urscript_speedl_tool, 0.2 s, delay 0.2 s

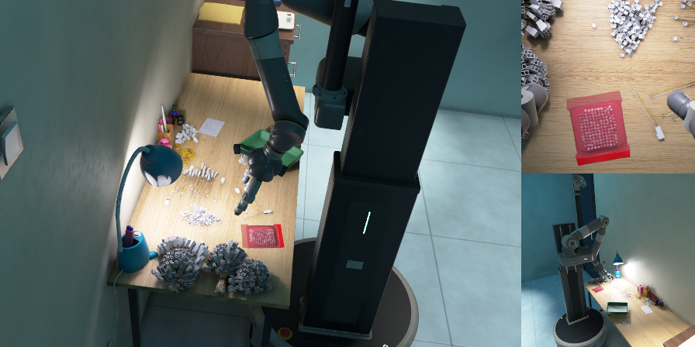R 45 1120 1273, -40 92 5, 12 0 99, 114, tips 0 -70 176, 30 124 158, 0 67 178, -30 124 158. Camera 1287, 5 63 77, 100 -9 0

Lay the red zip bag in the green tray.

speedl(in_tool([-0.177, -0.048, 0.118, 0.00, 0.00, 0.00]), a=5)
rq_move(63)
set_thumb([0.000, 0.000, 0.000])
set_index([0.000, 0.000, 0.000])
set_middle([0.000, 0.000, 0.000])
set_ring([0.000, 0.000, 0.000])
